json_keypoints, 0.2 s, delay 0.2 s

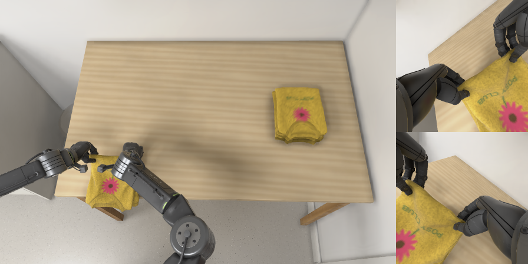R 640 -62 911, -8 17 -98, 100 5 -7, 3, tips 15 31 105, 19 47 106, 4 46 105, -11 41 103, -23 41 92. L 637 63 911, -8 -17 -98, -100 6 7, 2, tips 14 -33 103, 19 -48 106, 4 -48 106, -11 -40 102, -23 -42 92. Base. Camera 292 -361 1952, 40 6 -91, 6 -100 -4
{"right": {"points": [649.4, -82.7, 1028.9, 628.2, -63.0, 911.9, 651.2, -61.8, 910.2], "thumb": [15.0, 31.0, 104.6], "index": [18.5, 47.3, 106.5], "middle": [3.8, 46.1, 104.9], "ring": [-10.9, 41.0, 103.0], "little": [-23.3, 41.0, 91.7]}, "left": {"points": [646.4, 83.9, 1028.6, 625.8, 63.8, 911.5, 647.9, 62.6, 910.0], "thumb": [14.5, -33.4, 103.5], "index": [19.4, -48.3, 106.1], "middle": [3.9, -47.9, 106.3], "ring": [-10.6, -39.9, 102.5], "little": [-23.5, -41.5, 91.7]}, "base": [0.0, 0.0, 0.000]}

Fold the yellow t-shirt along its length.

{"right": {"points": [683.8, -82.8, 999.2, 658.9, -63.3, 883.0, 678.8, -62.3, 880.7], "thumb": [17.1, 64.7, 86.1], "index": [15.6, 25.1, 95.7], "middle": [4.0, 37.7, 100.1], "ring": [-10.4, 40.0, 102.4], "little": [-23.2, 40.9, 91.8]}, "left": {"points": [680.1, 84.1, 999.1, 655.9, 63.8, 882.9, 675.7, 62.8, 880.7], "thumb": [17.3, -62.7, 86.6], "index": [16.3, -28.1, 96.9], "middle": [4.1, -35.7, 100.1]}, "base": [-0.1, 0.0, 0.000]}
